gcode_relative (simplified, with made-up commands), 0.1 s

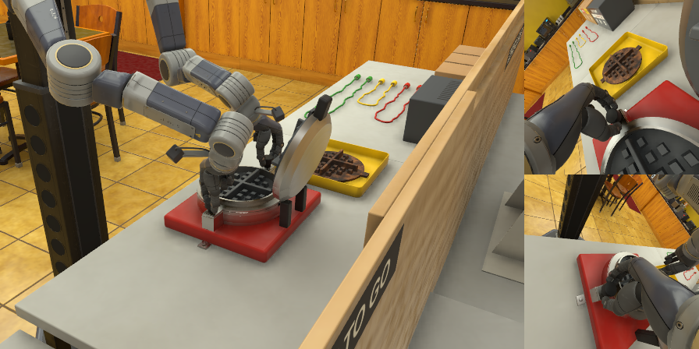R 500 -127 899, 0 0 -100, -72 69 0, 30, tips 15 26 124, 24 70 125, 6 71 125, -10 40 66, -21 39 60. L 501 129 900, 1 0 -100, -13 -99 0, 27, tips 15 -25 124, 24 -66 126, 7 -68 126, -10 -40 66, -21 -39 60. Base. Camera 1051 -923 1484, -42 78 -47, 87 49 3

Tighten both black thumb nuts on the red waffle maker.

T1 G91 G1 X0.0 Y0.0 Z0.0 A0.0 B-0.2 C-10.1 S28.0
T2 G91 G1 X0.6 Y0.4 Z-1.1 A0.0 B-0.1 C-10.2 S9.7
T2 M100 (thumb) 0.8 -11.5 -2.9
T2 M100 (index) -0.9 5.9 -0.9
T2 M100 (middle) -0.9 6.5 -2.6
T2 M100 (ring) 0.0 -1.0 -2.1
T2 M100 (little) -0.2 -0.6 -1.5
